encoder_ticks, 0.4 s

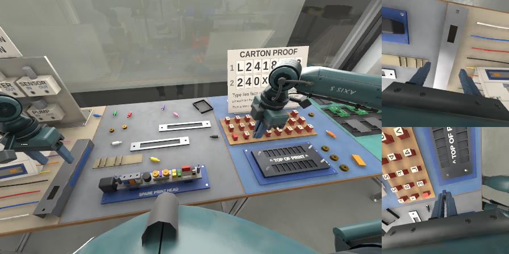R joints 92 63 -94 112 -90 88 -41, 419 -285 931, 0 -1 -100, -100 0 0, 7. L joints 94 71 -102 105 89 -82 -151, 426 370 901, -1 1 -100, 8 100 1, 70. Torso joints 374. Base. Head -8 45. Camera 110 -11 1305, 70 -10 -71, -14 -99 0
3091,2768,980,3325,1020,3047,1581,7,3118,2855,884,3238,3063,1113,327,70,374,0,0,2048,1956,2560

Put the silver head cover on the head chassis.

3091,2768,980,3325,1020,3047,1581,0,3047,2839,864,3214,3023,1192,338,70,374,0,0,2048,1956,2560
